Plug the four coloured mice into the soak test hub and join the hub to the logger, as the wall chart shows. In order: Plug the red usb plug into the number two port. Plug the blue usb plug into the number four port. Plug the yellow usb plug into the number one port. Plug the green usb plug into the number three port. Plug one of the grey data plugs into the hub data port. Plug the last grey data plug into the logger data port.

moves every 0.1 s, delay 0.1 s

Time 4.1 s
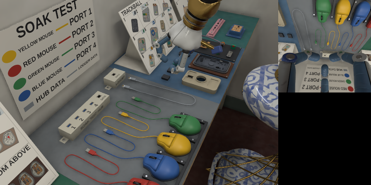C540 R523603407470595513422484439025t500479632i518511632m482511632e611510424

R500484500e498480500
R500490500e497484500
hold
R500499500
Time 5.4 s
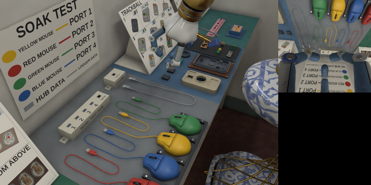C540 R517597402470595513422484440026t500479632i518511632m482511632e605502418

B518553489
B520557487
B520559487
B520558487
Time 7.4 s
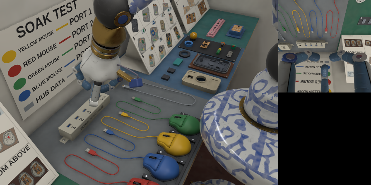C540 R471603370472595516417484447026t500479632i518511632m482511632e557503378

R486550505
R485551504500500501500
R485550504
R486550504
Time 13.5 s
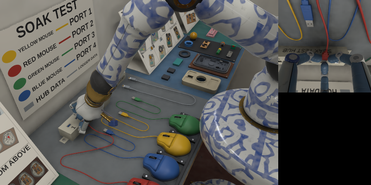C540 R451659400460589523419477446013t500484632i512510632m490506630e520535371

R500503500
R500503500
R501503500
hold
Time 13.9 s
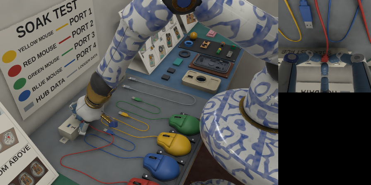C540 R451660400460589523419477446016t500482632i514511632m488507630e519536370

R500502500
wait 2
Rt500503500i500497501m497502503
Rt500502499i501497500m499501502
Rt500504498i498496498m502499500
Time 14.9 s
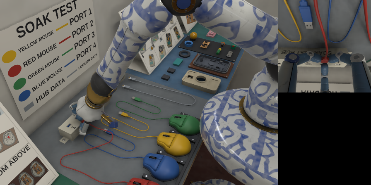C540 R451660400460589523419477446015t500484632i513509631m488508630e519536370

R512496493497500496500t500503499i496498499m502498500
R514501494496500492500i495497498m502498499
R508503497494500487500t500504498m503498499
R502503500492500484500t500505498i495495497m503498499
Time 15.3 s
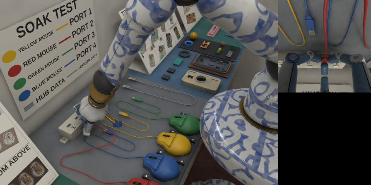C540 R456659397465591520418480447012t500485632i512509631m490506630e521533376

R498501502490500483500t500506497i495495496m504498498
R498502501489500483500t500506497i494494496
R498502500490500486500t500506497
R498501501493500489500i495494496m502499499
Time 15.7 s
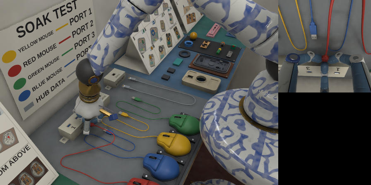C540 R456660397487599508414493449010t500486632i511510631m492504629e521539400

R495500502496500494500t500503499i497495498m500500501
R493499504t500502499i498496498m498501501
R492497505i499496499m498501502
R493495504t500501499
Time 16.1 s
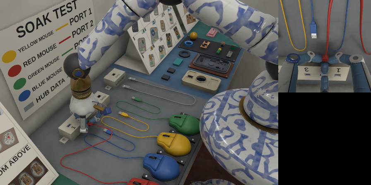C540 R455660398497600502414498449010t500486632i511510632m492505630e519545406

R494495503
R494495503t500502499
R496497502i497498498
hold
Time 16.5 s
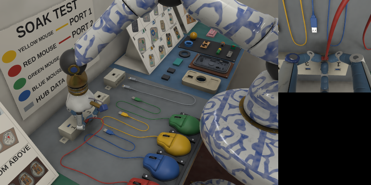C540 R452658399496600502414498449013t500484633i513509633m490506631e519546406

hold
hold
R499500501
R498500502
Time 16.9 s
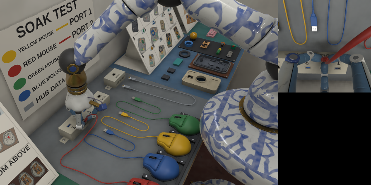C540 R451658399496600502414498449012t500484633i513510633m490506631e519547406

R498500502
R498500501
R498499501
R498499501
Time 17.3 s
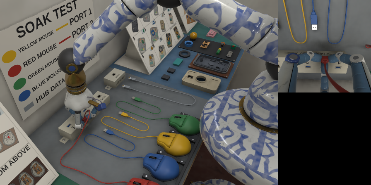C540 R451658400496600502414498449013t500484633i512510633m490506631e518547406

R498499501
R499499500
R502498499
R505496498
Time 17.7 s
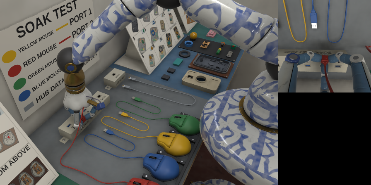C540 R450658400496600502414498449013t500484633i512510633m490506631e519547406

R506491498
R505489498
R502492499
R501497499
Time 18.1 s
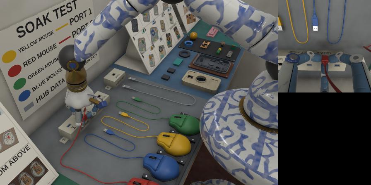C540 R452654399496600502414498449012t500484633i512510633m490506631e520544406

hold
hold
R495497503498500496500i496496497
R489495506496500492500t500505498i494494495m503498498
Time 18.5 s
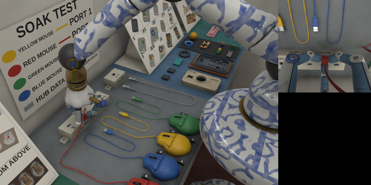C540 R452654399496600502414498449012t500484633i512510633m490506631e520543406

R485497508494501489500t500505497i493494494m504498497
R484500508494501489500t500507496i492492493m505497496
R487504507496500492500i492491493m504498497
R491506504498499496500t500508495i492490492m504498497
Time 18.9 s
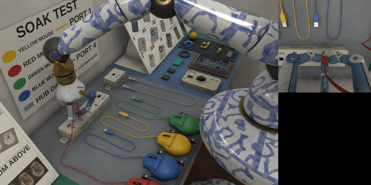C540 R447652402510599494414506449009t500485633i510511632m494504629e515557407

R496504502t500509495i493489492
R499501500500500500500t500507496i495490494m501500499
R500500500i496490494
Rt500506496i496490495m500501500
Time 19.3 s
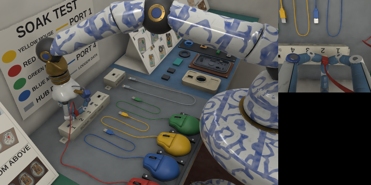C540 R445654403514599492415508449008t500485633i509511631m495503628e512564405

R500500500i497490495
Rm499500501
Rt500505497i499490496m498501501
R500500500500499501500t500504498i500491497m497501502
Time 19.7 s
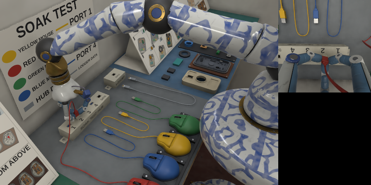C540 R445654403514599492415508449008t500485633i509511632m495503628e512564405

R500499501501496502500
R500498502501492503500t500505497
R500498503501487504500i497492496
R500498503501486505500
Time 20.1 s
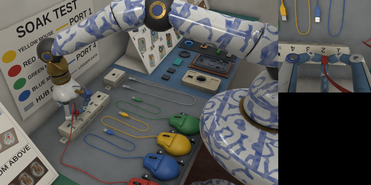C540 R445654404512599494418506444011t500484634i512510632m492504629e513562406

R500498503501487505500t500506496i495491495m501499499
R500498502501490504500i496492495e506492508
R500499501
hold
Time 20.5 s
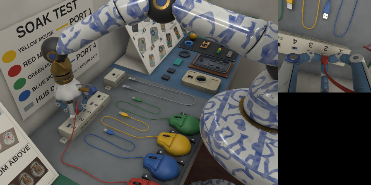C540 R444653405505600498429502429011t500484633i512510632m493504629e515557408

hold
hold
hold
R500500500500504500500
R500500500501509501500
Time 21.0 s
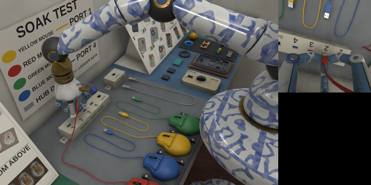C540 R444653405505600498430502429010t500484633i512510632m493504629e515557409

R500500500501511501500
R500500500501510500500
R499500501501509500500
R499501501501507500500
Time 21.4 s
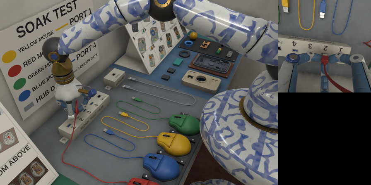C540 R444653405504600498421502439010t500484633i512510632m493504629e515557408

R499502501
R499503500
R499503500
R500503501
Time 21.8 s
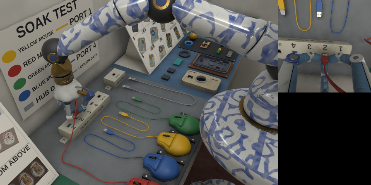C540 R444654405505600499417503444010t500484633i512510632m493504629e515558407

R500503500
R501503500
R501503500
R500503500
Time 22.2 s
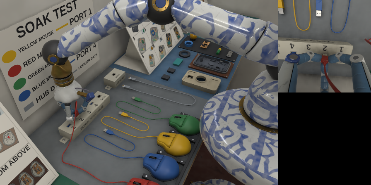C540 R444656405504600499417503444010t500484633i512510632m493504629e515558407

R500503500t500507496i494490495m502499499
Rt500508495i492489494m503498498
Rt500510494i490488492m505497496
Rt500511493i489487490m505497496
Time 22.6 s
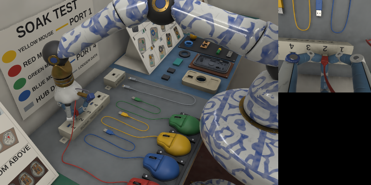C540 R444656405504600499417503444009t500485633i512510632m494503628e515559407

Rt500512492i488487489m505498496
R500502500t500511493i489487490m503499498
hold
Rt500510493i490487490m502499499
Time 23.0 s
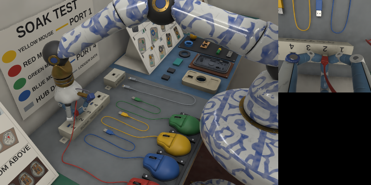C540 R444656405504600499417503444007t500485633i512510632m497502626e515559407

R500501500
R500500500t500510494i491487491m501500500
hold
R499500501t500508495i493488493m500501501
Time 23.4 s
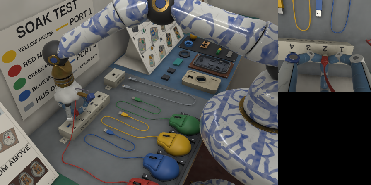C540 R444656405505600499417503444007t500485633i512510632m497502627e515559407

R499501501t500507496i495489494m498502502
R500502501m497502502
R500503500m498501501
R500504500t500508495i494489493m500499499
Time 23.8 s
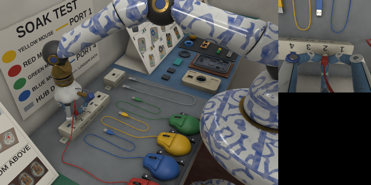C540 R443656406504600499417503444009t500485633i512510632m495503628e514559407

R500505500t500508495i492488492m503498497
R500499500t500510494i490487490m505497496
R500498500t500509495i491488492
Rm502499498
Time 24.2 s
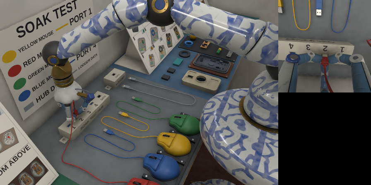C540 R443656406505600499417503444006t500486632i511509631m497502626e514559407

hold
hold
hold
Rt500506497i495490495m498501502
hold
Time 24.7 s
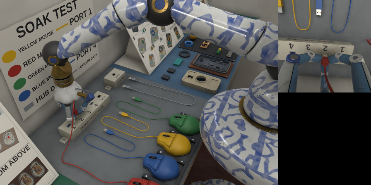C540 R443656406505600499417503444006t500486632i511509631m496502626e514559407

R501500500
Rt500505497i496492495m498501501
Rt500503498i497493497m497502502
hold
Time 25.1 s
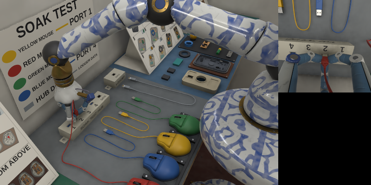C540 R443656406504600499417503444008t500486632i512509632m494503628e514559407

R500501500
R500502500t500504497i497493496
R500503500t500505497i496493496m501499499
R500504500t500507497i494492495m503498498
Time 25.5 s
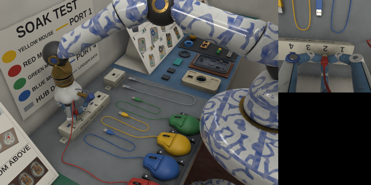C540 R443657406504600499417503444010t500485632i512509631m492505630e514559407

R500505500t500508496i492490493m505497496
R500500500t500510494i490489491m507496494
Rt500510494i489489491
Rm503498497
